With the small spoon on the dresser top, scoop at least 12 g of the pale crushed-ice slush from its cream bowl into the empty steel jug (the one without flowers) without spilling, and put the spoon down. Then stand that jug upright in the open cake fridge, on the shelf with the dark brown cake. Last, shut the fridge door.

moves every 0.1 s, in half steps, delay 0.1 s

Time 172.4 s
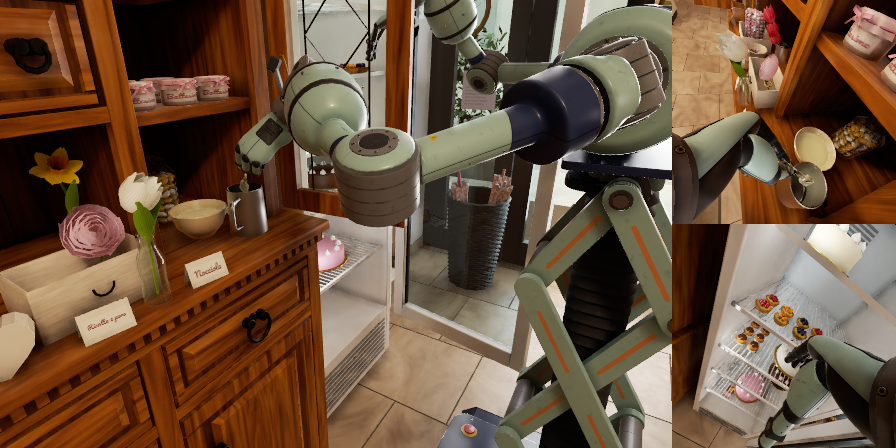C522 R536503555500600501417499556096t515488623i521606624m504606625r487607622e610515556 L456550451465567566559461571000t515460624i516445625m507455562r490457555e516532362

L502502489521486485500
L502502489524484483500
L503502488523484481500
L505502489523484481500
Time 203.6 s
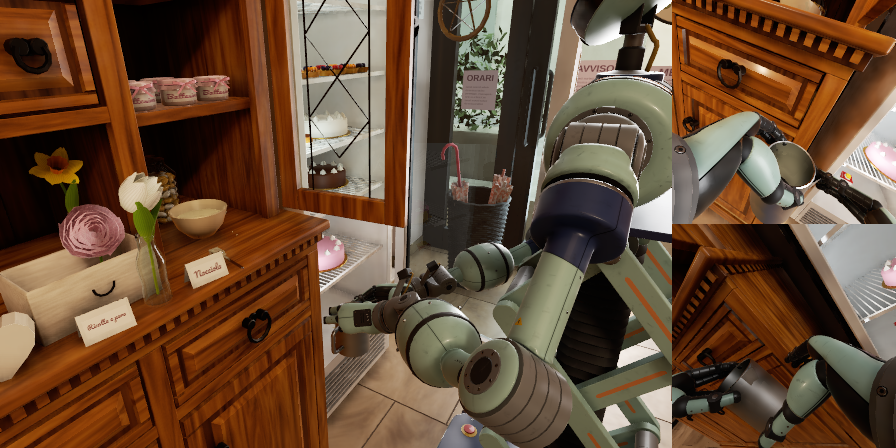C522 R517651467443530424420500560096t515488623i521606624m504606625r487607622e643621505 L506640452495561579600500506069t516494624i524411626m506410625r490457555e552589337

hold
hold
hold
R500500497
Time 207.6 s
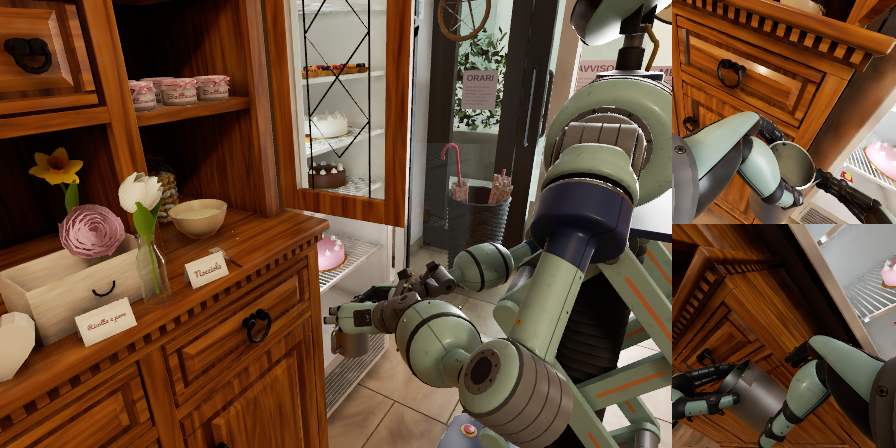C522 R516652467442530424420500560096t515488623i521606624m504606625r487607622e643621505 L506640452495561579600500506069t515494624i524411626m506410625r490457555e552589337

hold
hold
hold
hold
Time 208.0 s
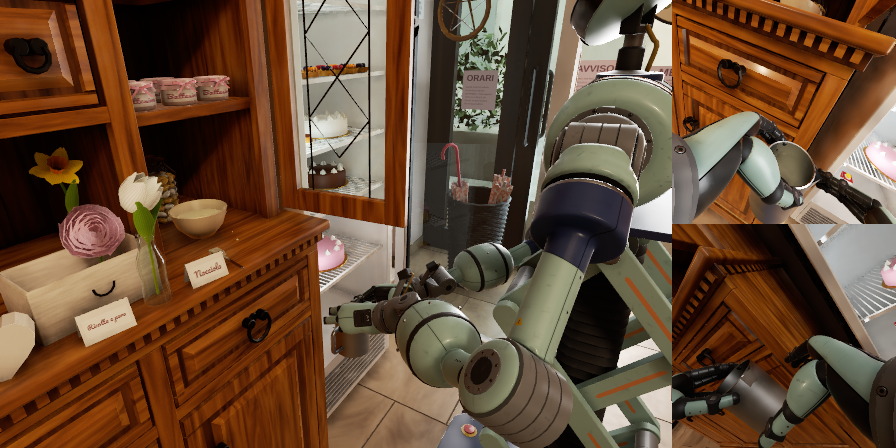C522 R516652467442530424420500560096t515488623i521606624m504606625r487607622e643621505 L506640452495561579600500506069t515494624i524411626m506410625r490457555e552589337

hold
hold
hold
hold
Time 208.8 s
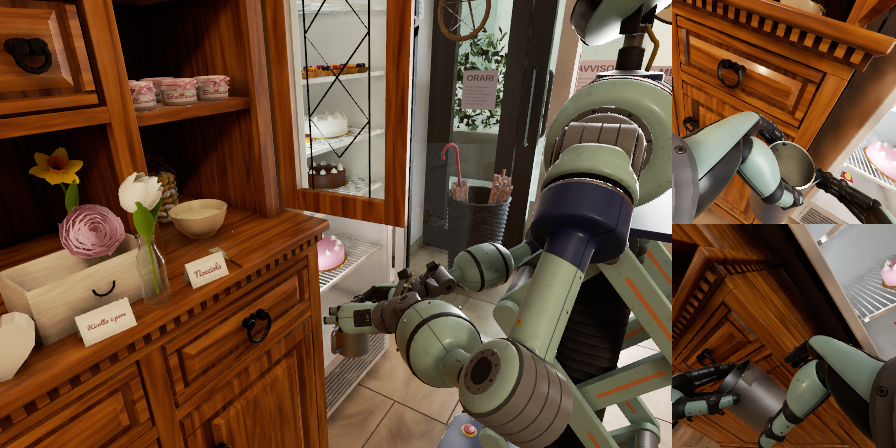C522 R516652467442530424420500560096t515488623i521606624m504606625r487607622e643621505 L506640452495561579600500506069t515494624i524411626m506410625r490457555e552589337

L520498520
L523498525
L525500529
L525500529
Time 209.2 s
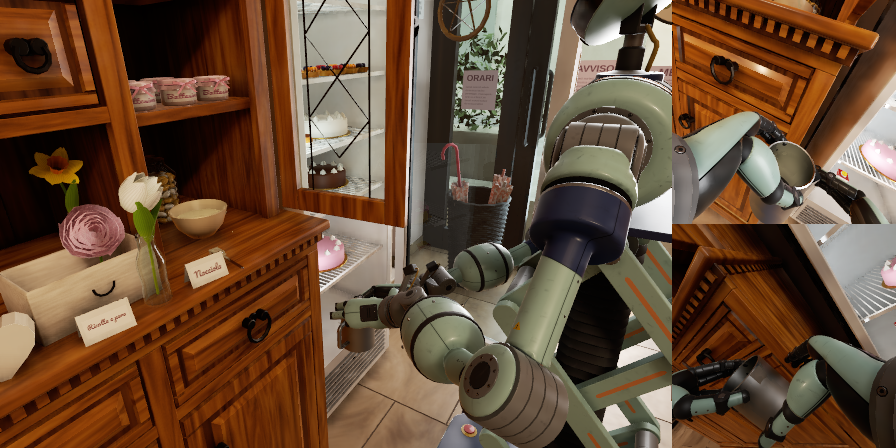C522 R516652467442530424420500560096t515488623i521606624m504606625r487607622e643621505 L510640457495561579600500506069t515494624i524411626m506410625r490457555e553593340

L525498529e493524535
L524498527
L521500522
L515498514
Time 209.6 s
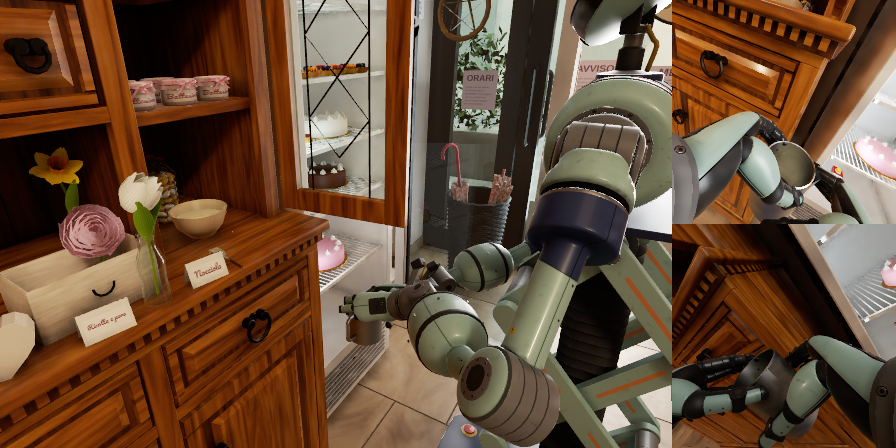C522 R516652467442530424420500560096t515488623i521606624m504606625r487607622e643621505 L515641464495561579600500506069t515494624i524411626m506410625r490457555e554598345

L509498506
hold
hold
hold
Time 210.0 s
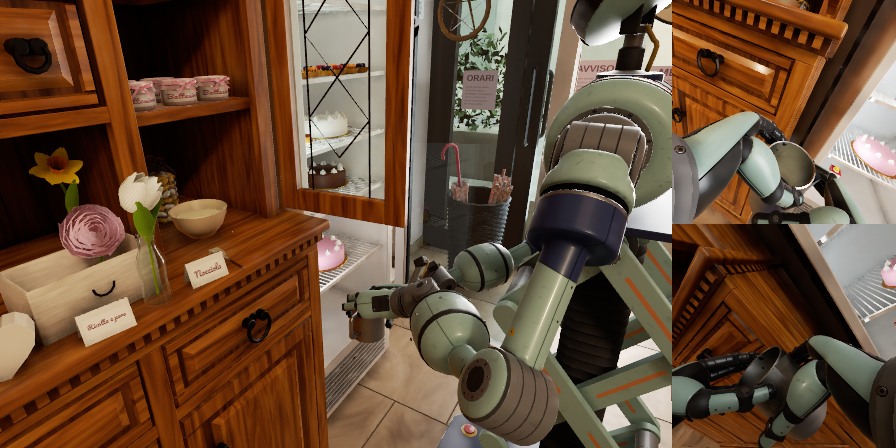C522 R516651467442530424420500560096t515488623i521606624m504606625r487607622e643621505 L516641465495561579600500506069t515494624i524411626m506410625r490457555e554600347

Rt500503501i500497501m500497500r500497500
Rt500505501i500495501m500495500r500495500
Rm500495500r500495500
Rt500504500i500495500m500495500r500495500
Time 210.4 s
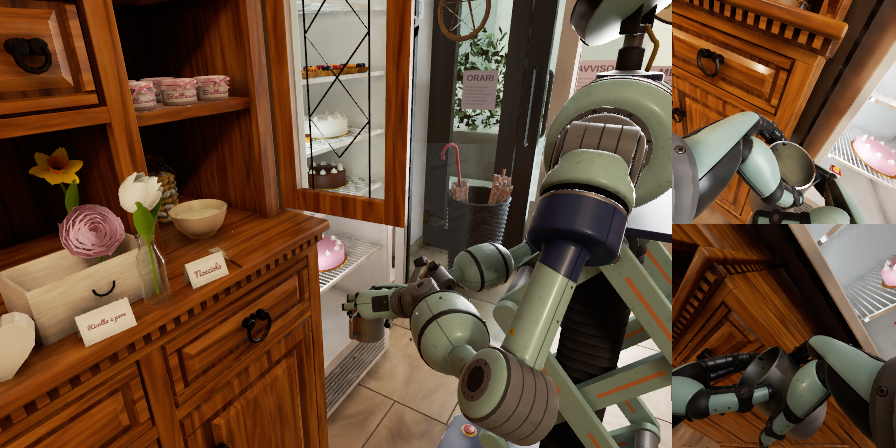C522 R516652467442530424420500560095t515492624i521601625m504602625r488602622e643621505 L516641465495561579600500506069t515494624i524411626m506410625r490457555e554600347

Rt500506500i500495500m500495500r500495500
Rt500506500i500495500m500495500r500495500
Rt500506500i500495500m500495500r500495500
Rt500506500i500495500m500495500r500495500
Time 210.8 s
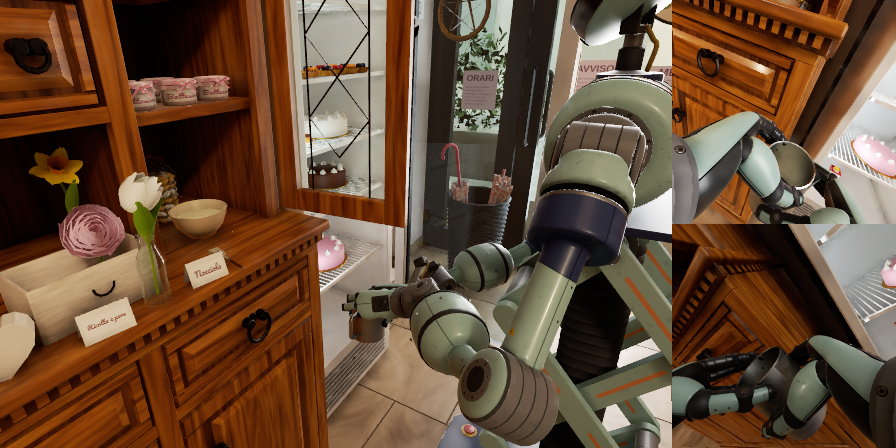C522 R516652467442530424420500560081t515499624i521595625m504596625r488596622e643621505 L516641465495561579600500506069t515494624i524411626m506410625r490457555e554600347

Rt500506500i500495500m500495500r500495500
Rt500506500i500495500m500495500r500495500
Rt500502500i500499500m500499500r500499500
Rt500513501i500494501m500498500r500499500
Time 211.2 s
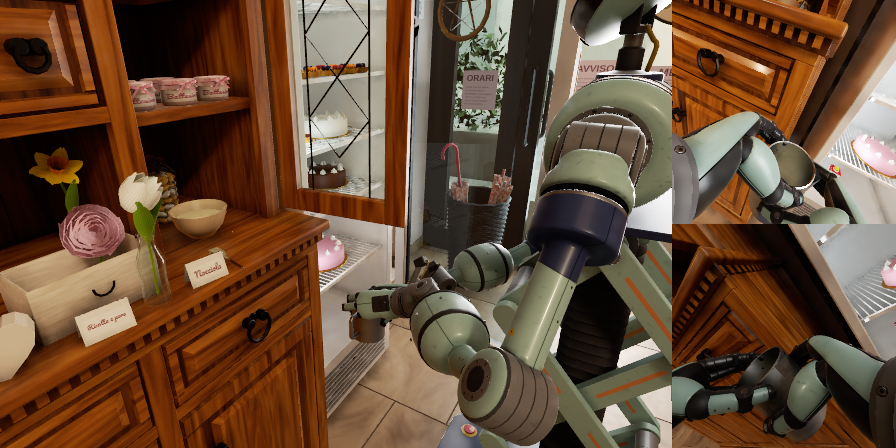C522 R516652467442530424420500560074t515502624i521591625m504592625r488592621e643621505 L516641465495561579600500506069t515494624i524411626m506410625r490457555e554600347

Rt500525499i500488500m500495499r500497500
Rt501532497i500483500m500491500r500495500
hold
Rt501531497i499482500m500491500
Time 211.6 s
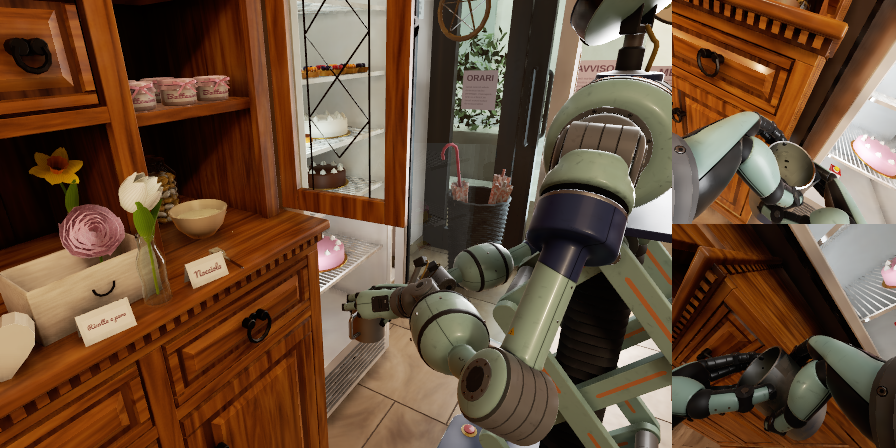C522 R516651467442530424420500560071t515505624i521590625m504592625r487592621e643621505 L516641465495561579600500506069t515494624i524411626m506410625r490457555e554600347

hold
hold
Lt501486500i500507500m500507500
Lt500501500i500501500m500501500
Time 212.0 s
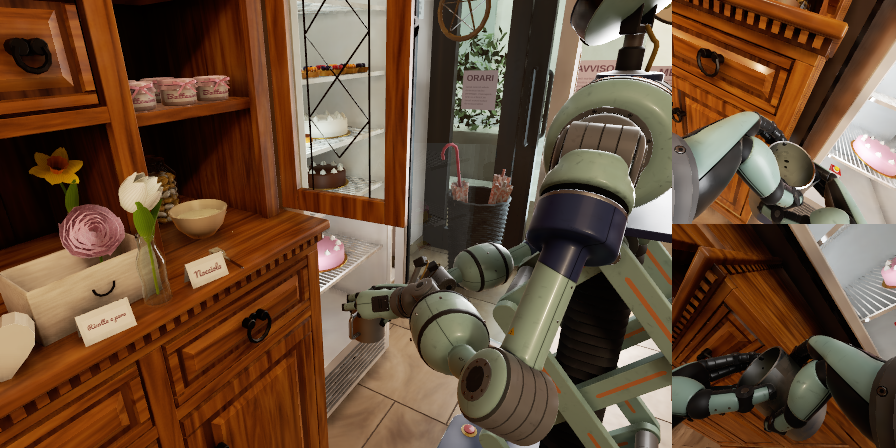C522 R516651467442530424420500560071t515504625i521590626m504591625r487592621e643621505 L516641465496561579600500506069t515494624i524411626m506410625r490457555e554600347

Li500499500m500499500
hold
Lt501500500i500499500m500499500
Li500499500m500499500
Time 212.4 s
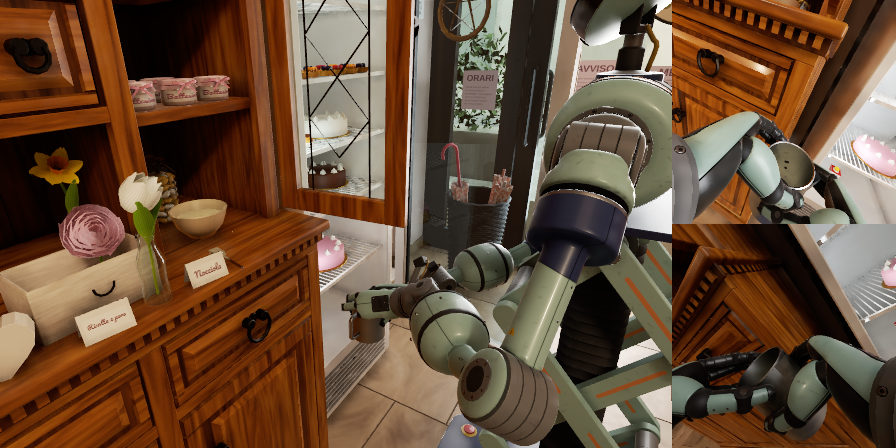C522 R516652467442530424420500560071t515504625i520590626m504591625r487592621e643621505 L516641465495561579600500506073t514496624i524409626m506408625r490457555e554600347

Lt500505500i500495500m500495500r500500501
Lt500509500i500492500m500492500r500502505
Lm500494500r500503506
Lt500503500i500498500m500498500r500502507
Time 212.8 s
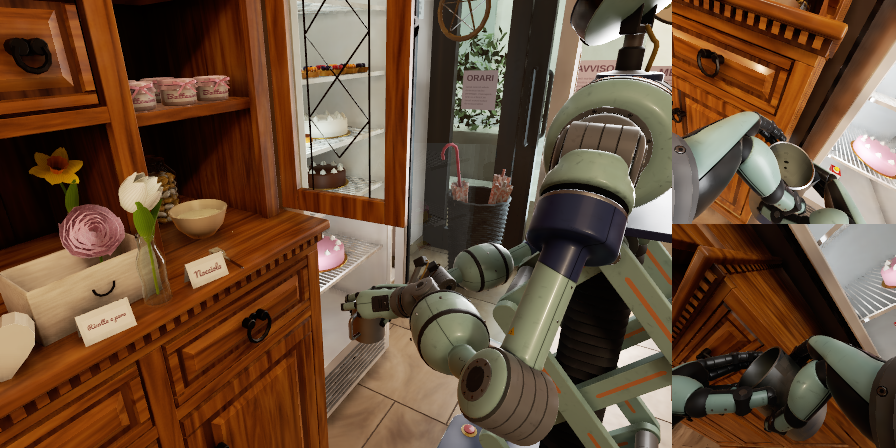C522 R516652467442530424420500560071t515504625i520590626m504591625r487592621e643621505 L516641465495561579600500506087t515504624i524402626m506402626r490458559e554600347

Lm500501500r500501505
Lr500500504
hold
hold
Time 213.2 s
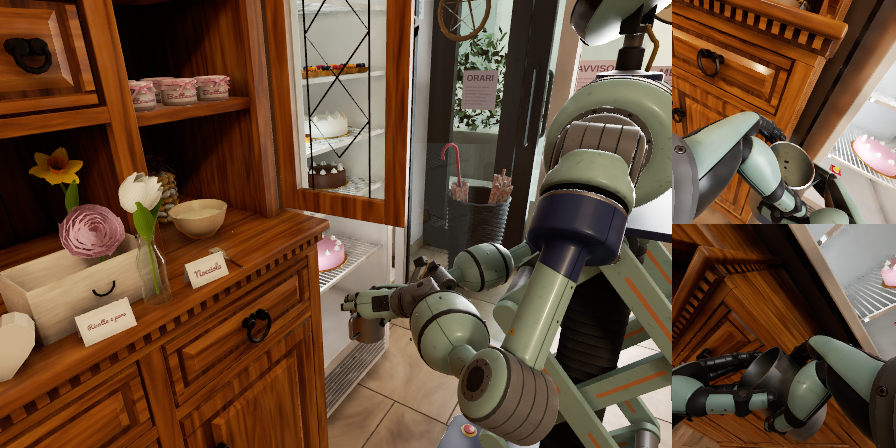C522 R516652467442530424420500560071t515504625i520590626m504591625r487592621e643621505 L516641465495561579600500506088t515505624i524402626m506402626r490460565e554600347

hold
hold
L503500500
hold
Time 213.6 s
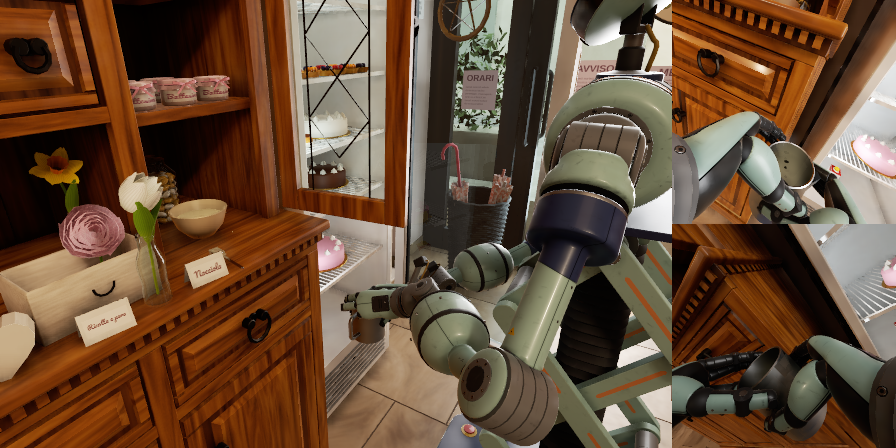C522 R516652467442530424420500560071t515504625i520590626m504591625r487592621e643621505 L516641465495561579600500506088t515505624i524402626m506402626r490460566e554600346

hold
hold
hold
hold
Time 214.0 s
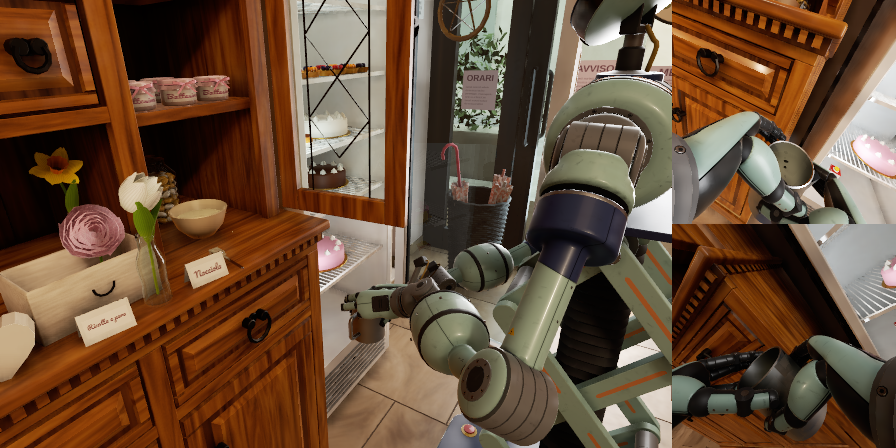C522 R516652467442530424420500560071t515504625i520590626m504591625r487592621e643621505 L516641465495561579600500506088t515505624i524402626m506402626r490460566e554600347

Re482492516
hold
hold
Re480492514
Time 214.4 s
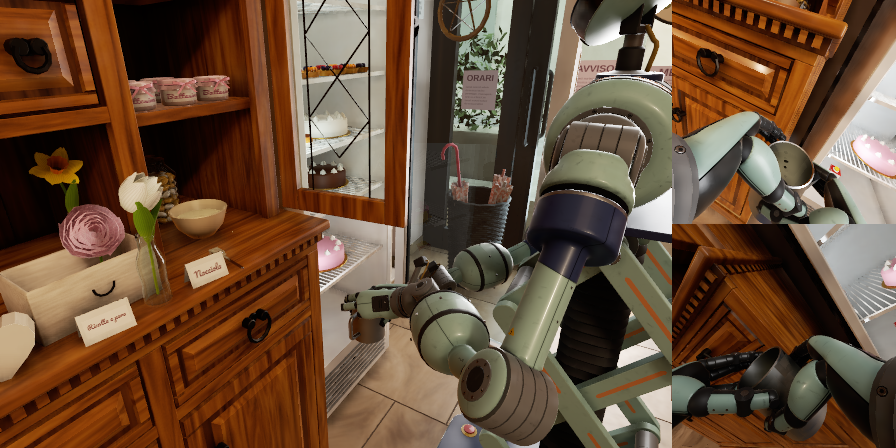C522 R516652467442530424420500560071t515504625i520590626m504591625r487592621e643620506 L516641465495561579600500506088t515505624i524402626m506402626r490460566e554600347

hold
L502496496
R503500500 L502490489
R503504500 L504480478
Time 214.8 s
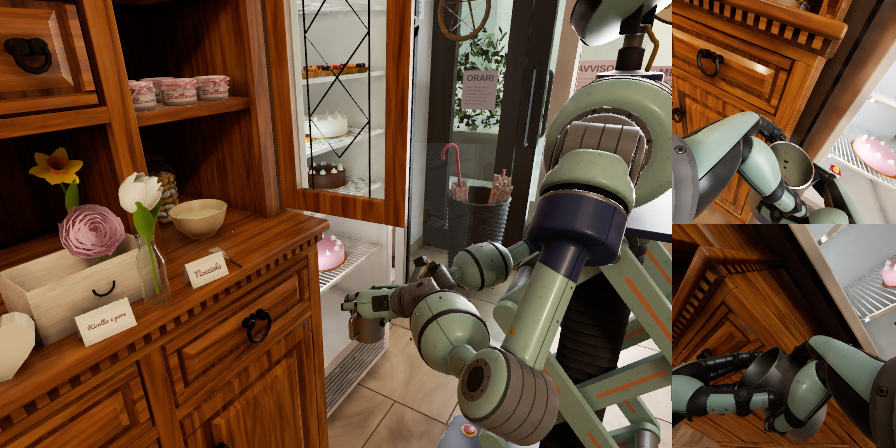C522 R516652467443530424420500560071t515504625i520590626m504591625r487592621e642620507 L516640465495561579600500506088t515505624i524402626m506402626r490460566e554600347

R503508498 L503472466
R504508499 L497472451
R509506509 L486476436
R515502521501504502500 L478476427e480434455
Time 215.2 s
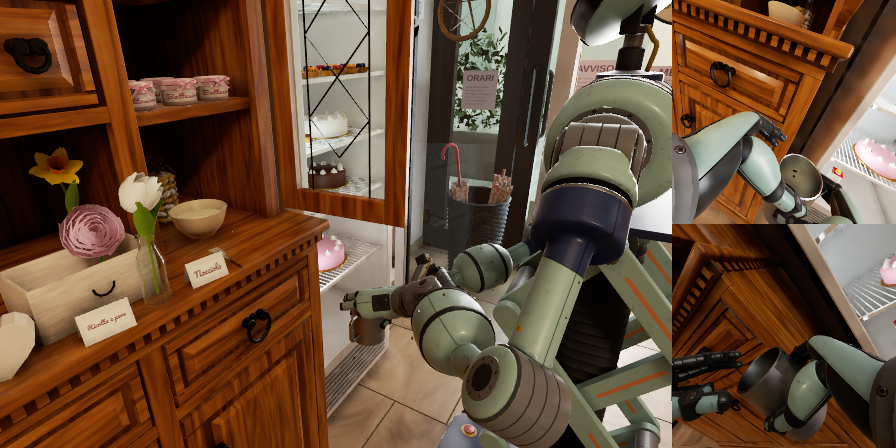C522 R517654467443530424420500560071t515504625i520590626m504591625r487592621e642620507 L515635456495561579600500506088t515505624i524402626m506402626r490460566e553593340

R524498537500506500500 L470472423501496502500e479426453
R528492549500508500500 L462462419504492502500
R523478560498514501500e519494530 L459448421504488502500
R515466563498518501500e517494524 L454436422505486504500
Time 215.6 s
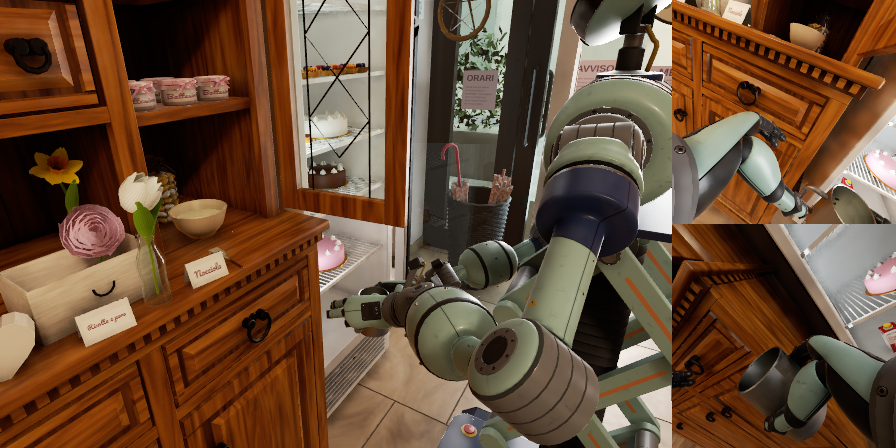C522 R521653477439530427424500564071t515504625i520590626m504591625r487592621e648621510 L508628440492560580600500510088t515505624i524402626m506402626r490460566e551576327

R506454574500524500500e514496520 L453432420505484504500
R503456562500522500500e505498511 L463442431504486502500t500497500i500503500m500502500
R502472533500514500500e495498503 L479464456501490502500t500494500i500506500m500506500
R500484514e488498501 L488482477500492503500t500491500i500508500m500509500e502498499
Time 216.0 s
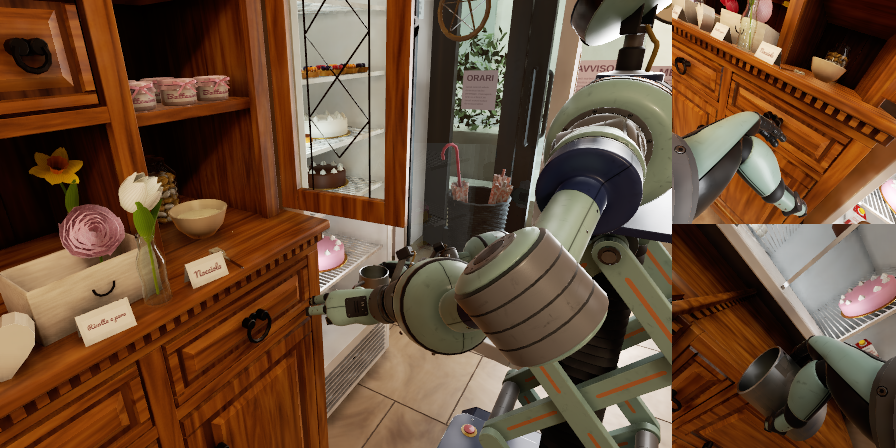C522 R522645491428530437434500575071t515504625i520590626m504591625r487592621e654620513 L498615426483557580598502519084t515503625i524404626m506403626r490460566e544548322

R501490509501504502500e487498502 L494490485t500490500i500509500m500510500e513524493
R501490509500504503500 L499488481503496500500t500499500i500500499m500501500e515520490
R501490509500504500500 L499484478506500501500t500491500i500504500m500504499r500500499e543542477
R501490509500504500500 L497482475504500499500t500499500i500502500m500503500r500500501e541532475
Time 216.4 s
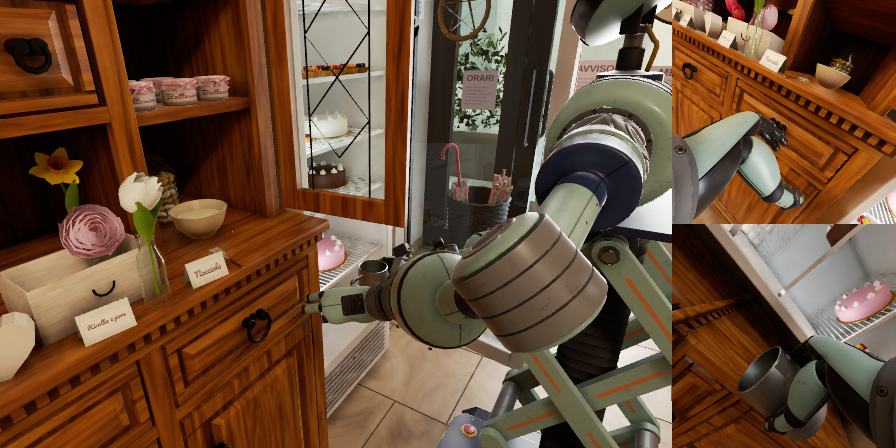C522 R521643493426529439437500577071t515504625i520590626m504591625r487592621e655620513 L496613425481556580598502522069t515495625i524411625m506411626r490460566e544545322

R503490508500504500500 L495480472503498500500t500497500i500506500m500505500e516504491
R503490508500504500500 L496480483503498500500t500495500r500499500e494492502
R501492512500504500500 L493484487t501484499i499508500m500507499r500500497
R501490512500504500500 L495486486500498500500t500500499i500501500m500501500r500501500
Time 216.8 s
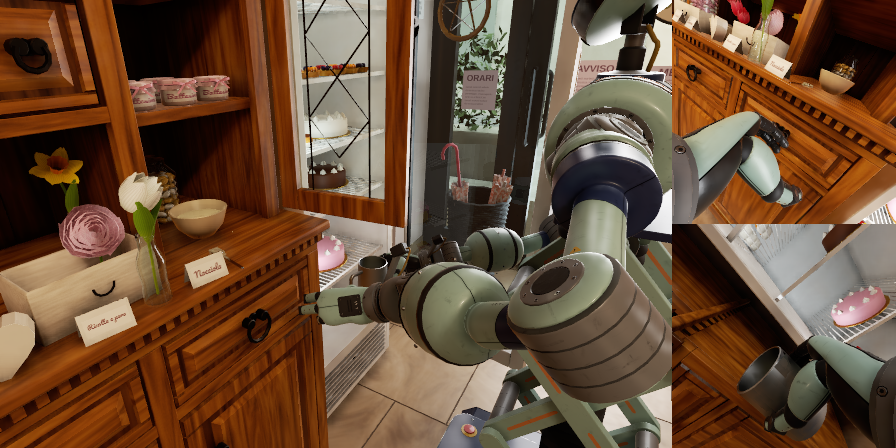C522 R521641496424530442439500579071t515504625i520590626m504591625r487592621e655620513 L494611421480555581597502523056t515488625i524417625m506416625r490459566e554552317

R501490509500504500500 L497486485t500505500r500501501
R503490508501504502500 L497486485503498500500
R503488510501504502500 L494486485503496500500e489500505
R499474530500512500500 L474472470503492500500i500499500e507512500
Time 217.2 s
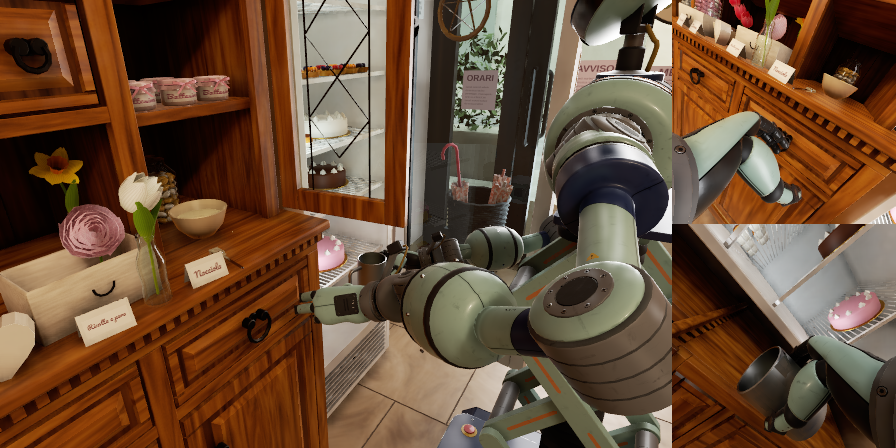C522 R521639498422529444442500581071t515504625i520590626m504591625r487592621e656620513 L493609419478554581597502525057t515489624i524418625m506417625r490460566e558553315

R497456558500522500500 L450454447504486502500e522520497
R497446568500526500500t501531496i500483499r501494501 L436444435507482503500e522522497
R497446568500526500500 L435446433507482503500e511524502
R493446569500524500500 L434446434507482503500e499522506
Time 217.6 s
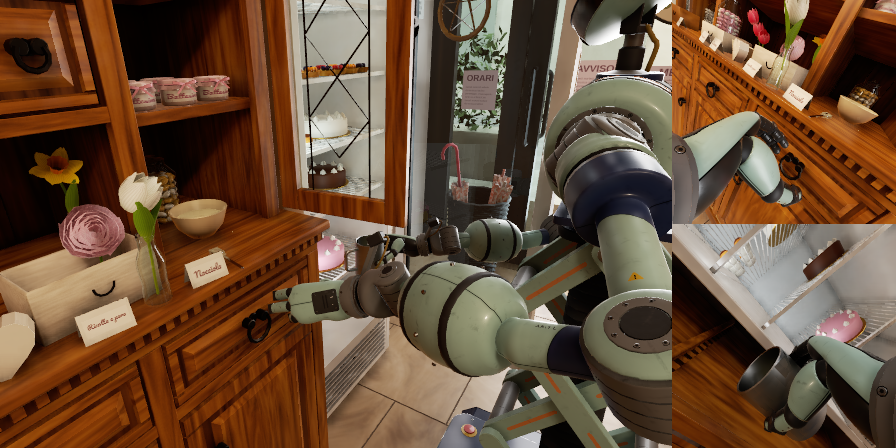C522 R520631511415530457455500589071t515504625i520590626m504591625r487592622e656620513 L480599408469551580593502536058t515490625i524417625m506417625r490460566e568559312

R489448567500524500500r500496500 L434444434507482503500e491522509
R488450565500524500500 L434444434507482503500e482522513
R488450563500522503500 L435444433507482503500
R488450563501522502500 L435446433507480503500
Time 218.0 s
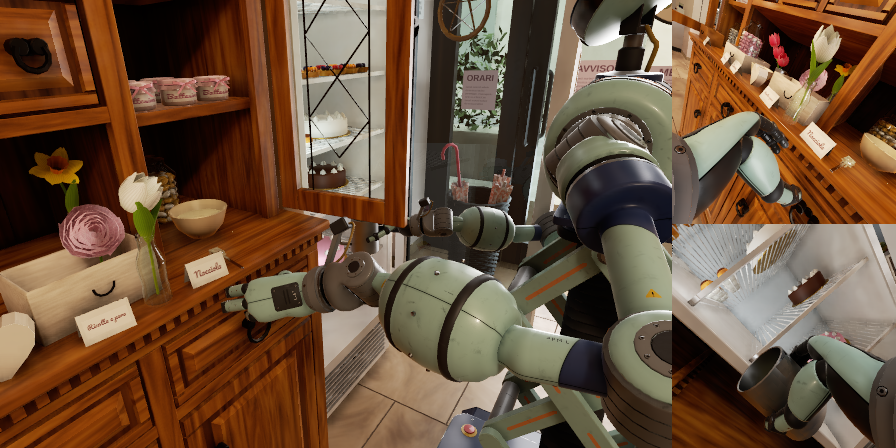C522 R517620527408530473472500596071t515505624i520590625m504591625r487592622e652620514 L465587394457547577588502548058t515490625i524417625m506417625r490460566e571564312

R487448564500522500500 L434444439505482504500
R485448565500522500500e447484516 L436442452505486504500
R486450566500522500500e447480518 L441442469504488502500
R487452564500522500500e448474530 L446442482503492500500
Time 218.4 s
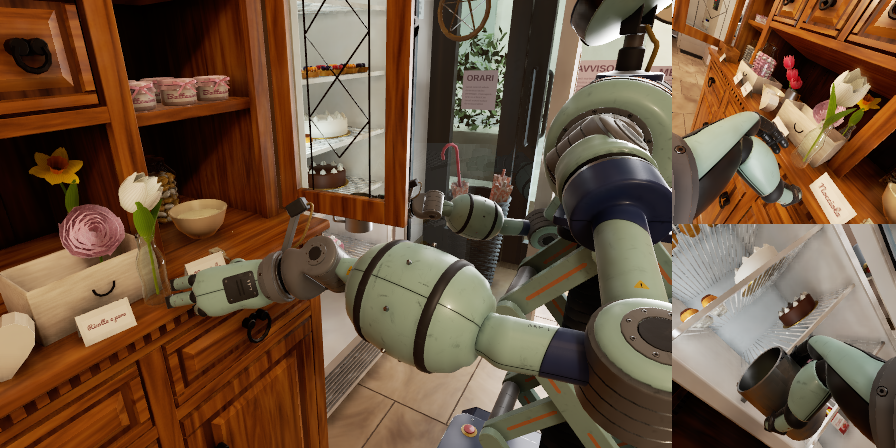C522 R514609542405529489488500599071t515505624i520590625m504591625r487592622e644618516 L449575382448543573582501558058t515490625i524417625m506417625r490460566e567562313

R489452560500520500500e450470536 L449442490501494502500
R492460550500516500500e455476527 L459454495
R496472532500512500500e465484513 L474466494
R499486516 L488482494501498502500
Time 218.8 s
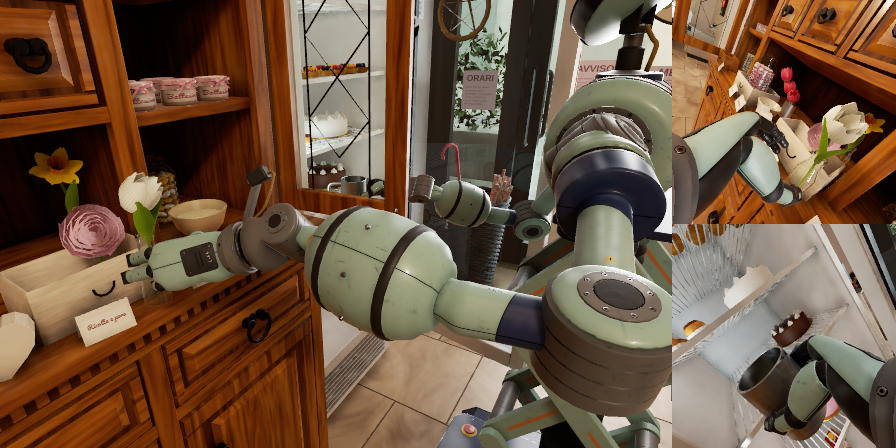C522 R511601555405530501502501600071t515505624i520590625m504591625r487592622e636613521 L439564380445542572580501561058t515490625i524417625m506417625r490460566e557555315

L500492497
R503496498
hold
R502496499 L503498498
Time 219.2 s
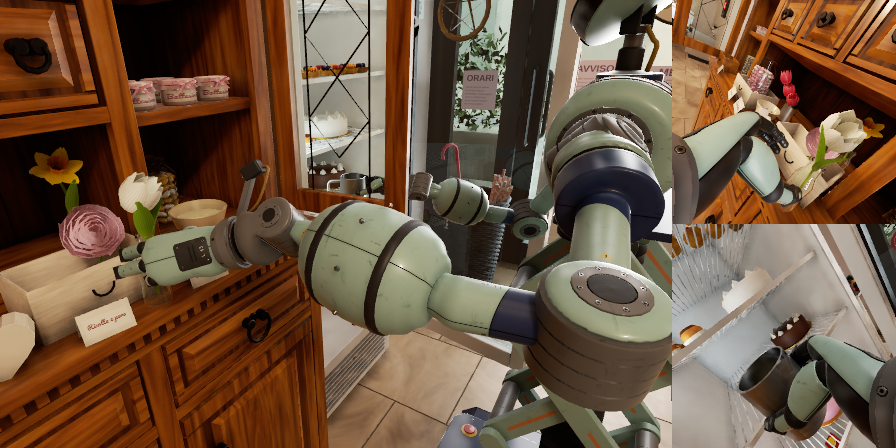C522 R511599556405530503503501600071t515505624i520590625m504591625r487592622e635613522 L437563380444542571579501561058t515490625i524417625m506417625r490460566e556554316

R492498506
R477496516501502502500e466478517
R459496529e450462533
R444498542502502499500e435454529
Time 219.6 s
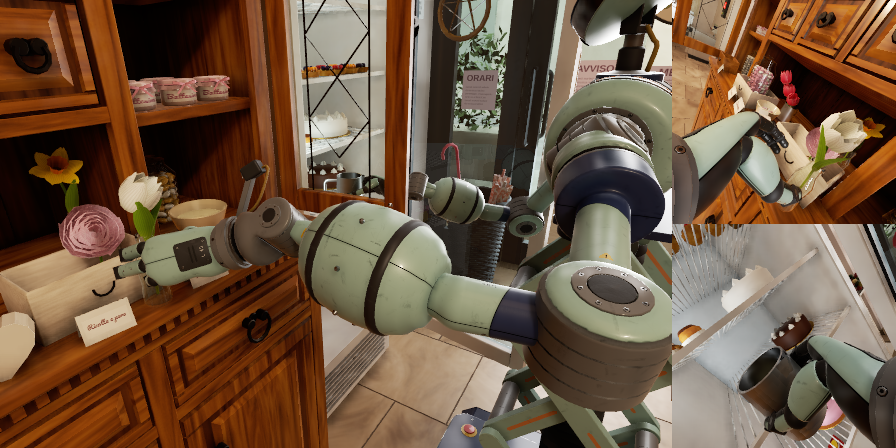C522 R507599559404529504504500600071t515505624i520590625m504591625r487592622e632611523 L437563380444542571579501561058t515490625i524417625m506417625r490460566e556554316

R438498547e424454515
R437496545e420450505
R440496543500502500500e421446503
R444496542
